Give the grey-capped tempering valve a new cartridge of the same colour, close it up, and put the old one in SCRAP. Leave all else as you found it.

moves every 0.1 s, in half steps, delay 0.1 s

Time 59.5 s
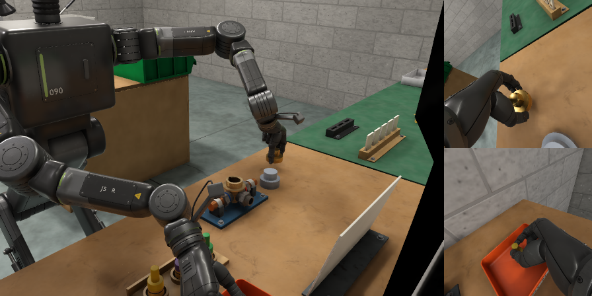C524 R511627364573567487482500402003t516534624i516559625m507546562r490543556l478542551e404588415 L542631528500600500455500411046t515487624i523426625m506425626r490457556l478458551e503548570

R495500498500498500500t500499500i500502500
Rt500499500i500502500
R496494500t500499500i500502500
R498468501t499494500i500505500m500500502r500499501l500499501
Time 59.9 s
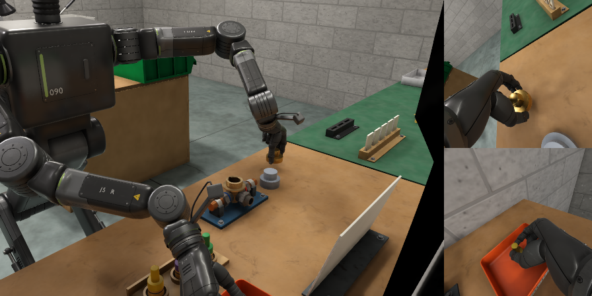C524 R511627364573567487483500401006t517532624i516562625m507546562r490543556l478542551e404588415 L542631528500600500455500411046t515487624i523426625m506425626r490457556l478458551e503548570

R496438502498500501500t499491500i500508500m500497504r500497503e494480478 Lt500472494m500514495
R484420508495488507500t499493500i499506500m500498508r500498506l501498505
R468424516490472516500i499504500m500498508l501499504
R452446521484452523500m500500506l501499506
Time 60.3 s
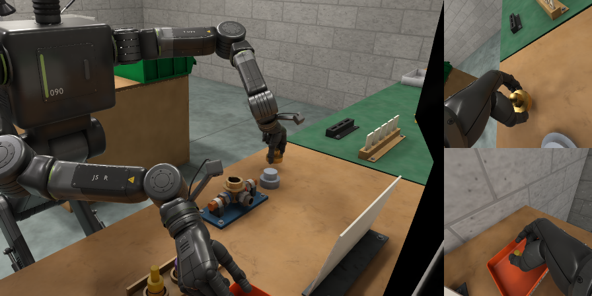C524 R509615365571570489489497401016t516525624i516569625m507543568r490540560l478540554e401586410 L543632528500600500455500411046t513486624i523426625m506425626r490457556l478458551e503548570

R443474529479438530500m500500502r500500502 Lt503473495
R439492534477434535500m500500502r500500502l501499504e422476444
R438494536477432535500m500500502r500500502l500500502e429464450
R438496538477432535500r500500502e437460457
